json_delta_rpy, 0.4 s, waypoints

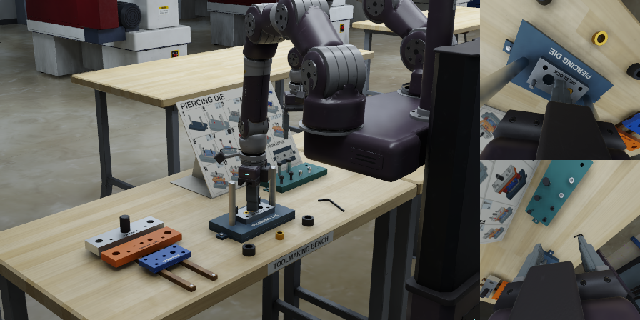R 451 -203 183, 0 0 -100, -67 -74 0, 70. L 395 57 53, 1 0 -100, -39 92 -1, 0. Base. Camera -681 1221 736, 66 -68 -33, -72 -69 0

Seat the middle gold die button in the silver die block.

{"right": {"position": {"x": 0.1, "y": 0.6, "z": 1.2}}, "left": {"position": {"x": 0.4, "y": 0.2, "z": -0.8}, "rotation": {"roll": 0.0, "pitch": 0.3, "yaw": 0.0}}, "base": {"forward": 0.0, "left": -0.3, "turn_left": 0.0}}
